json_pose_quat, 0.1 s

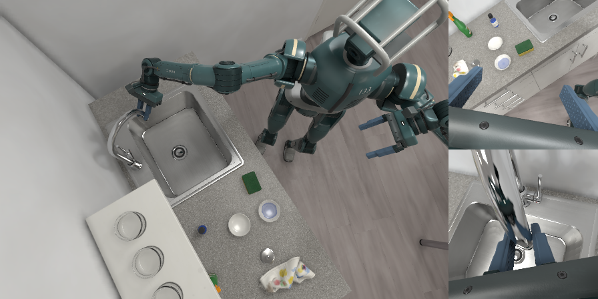R 348 -733 1153, 65 -20 -73, -29 -96 0, 23. L 311 75 1324, 34 -65 -68, -92 -7 -39, 110. Camera 641 -335 2082, -24 -5 -97, -23 97 1
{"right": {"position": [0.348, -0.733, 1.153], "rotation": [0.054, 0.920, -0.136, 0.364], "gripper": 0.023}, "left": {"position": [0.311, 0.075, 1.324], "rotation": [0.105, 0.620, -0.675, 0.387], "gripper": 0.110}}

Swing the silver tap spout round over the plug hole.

{"right": {"position": [0.364, -0.694, 1.154], "rotation": [0.058, 0.920, -0.140, 0.360], "gripper": 0.000}, "left": {"rotation": [0.106, 0.620, -0.675, 0.387]}}
